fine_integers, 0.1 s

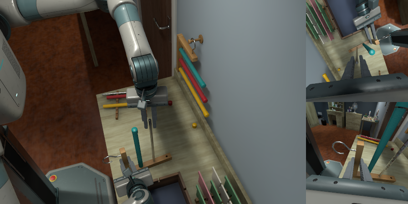R 410 -194 113, -9 89 -45, 99 10 0, 19. L 529 -178 291, 0 0 -100, -97 23 0, 19. Base. Camera 428 -739 1029, 14 66 -74, 96 -27 -6
40975,-19357,11280,-14489,-16040,-8957,1929,52854,-17802,29084,19445,-24669,24,1857,0,0,0

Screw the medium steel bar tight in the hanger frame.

40973,-19340,11199,-14493,-16054,-8943,0,52868,-17819,29085,19443,-24667,1,0,-8,-12,0
